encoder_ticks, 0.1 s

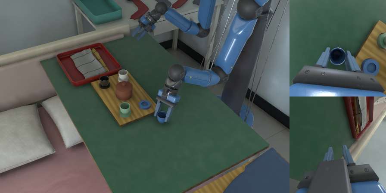R joints 4 -6 134 3 -86 -93, 502 -235 87, 67 0 -75, 75 0 67, 33. L joints 19 11 111 -9 -97 -163, 529 404 37, 34 28 -90, 63 -78 0, 49. Torso joints 547. Base. Camera 884 1376 1097, -20 -71 -67, -97 25 2
2097,1984,3570,2083,1065,985,33,2262,2173,3310,1949,942,197,49,547,0,0,2048

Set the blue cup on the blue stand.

2097,1984,3570,2083,1065,985,33,2261,2180,3322,1948,923,196,44,547,0,0,2048
